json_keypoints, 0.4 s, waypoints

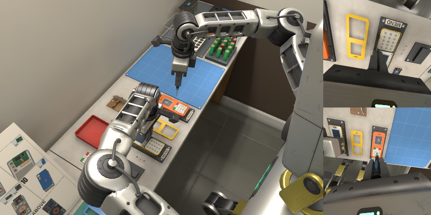R 480 -179 167, 0 0 -100, 53 -85 0, 16. L 467 -11 37, 0 0 -100, -18 98 0, 4. Base. Camera 160 307 759, 38 -48 -79, -76 -65 3
{"right": {"points": [479.4, -179.0, 286.6, 470.2, -163.5, 166.6, 489.0, -194.0, 166.6]}, "left": {"points": [466.5, -10.7, 156.7, 464.6, 0.9, 36.7, 469.0, -22.3, 36.7]}, "base": [0.0, 0.0, 0.000]}

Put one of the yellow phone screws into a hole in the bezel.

{"right": {"points": [479.7, -180.2, 286.8, 474.9, -170.2, 166.9, 485.5, -187.2, 166.7]}, "left": {"points": [466.3, -12.1, 155.7, 463.7, 5.9, 35.9, 469.9, -27.2, 35.6]}, "base": [-0.5, 0.1, 0.000]}
